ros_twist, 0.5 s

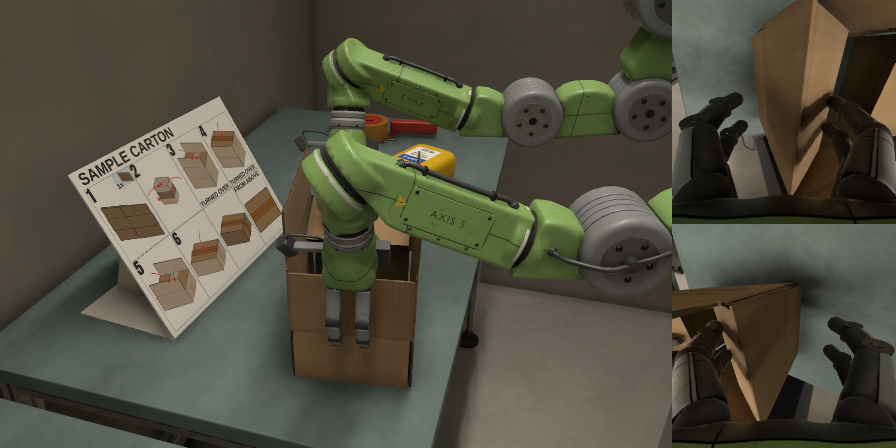R 558 -116 137, 0 38 -93, -1 -93 -38, 116, tips 18 -75 145, 18 57 147, -18 57 147, -18 -73 141. L 510 138 138, -1 -38 -93, -1 -93 38, 93, tips 18 55 147, 18 -54 148, -18 -54 148, -18 57 148. Base. Camera 431 861 651, 13 -87 -47, -99 -14 -1

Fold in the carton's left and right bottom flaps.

right_twist: {linear: {x: 0.000, y: -0.037, z: -0.011}, angular: {x: -0.36, y: 0.01, z: 0.00}}
right_gripper: {position: 0.080}
right_thumb: {thumb_x: 0.000, thumb_y: 0.029, thumb_z: 0.002}
right_index: {index_x: 0.000, index_y: -0.036, index_z: 0.000}
right_middle: {middle_x: 0.000, middle_y: -0.025, middle_z: 0.000}
right_ring: {ring_x: 0.000, ring_y: 0.049, ring_z: 0.009}
left_twist: {linear: {x: 0.000, y: 0.038, z: -0.011}, angular: {x: 0.36, y: -0.01, z: 0.00}}
left_gripper: {position: 0.075}
left_thumb: {thumb_x: 0.000, thumb_y: -0.002, thumb_z: 0.000}
left_index: {index_x: 0.000, index_y: 0.000, index_z: 0.000}
left_middle: {middle_x: 0.000, middle_y: 0.002, middle_z: 0.000}
left_ring: {ring_x: 0.000, ring_y: -0.002, ring_z: 0.000}
cmd_vel: {linear: {x: 0.000, y: 0.000}, angular: {z: 0.000}}
